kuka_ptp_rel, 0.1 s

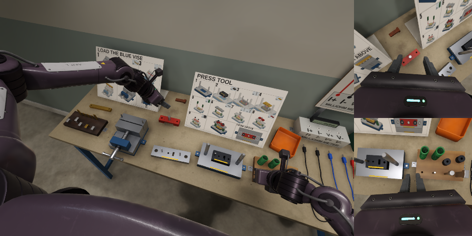R joints -5 49 -24 116 -39 -51 -103, 443 -219 965, 48 8 -87, 15 -99 0, 15. L joints 87 56 -112 86 -33 5 -98, 613 254 1043, 42 -35 -84, -64 -77 0, 57. Torso joints 915. Base. Camera 126 24 1618, 57 19 -80, 32 -95 0

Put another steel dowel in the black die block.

R: PTP_REL {A1 -0.03, A2 0.81, A3 1.35, A4 -1.83, A5 -0.22, A6 1.30, A7 1.31}
L: PTP_REL {A1 -0.02, A2 -0.03, A3 0.00, A4 -0.07, A5 0.01, A6 0.03, A7 -0.01}
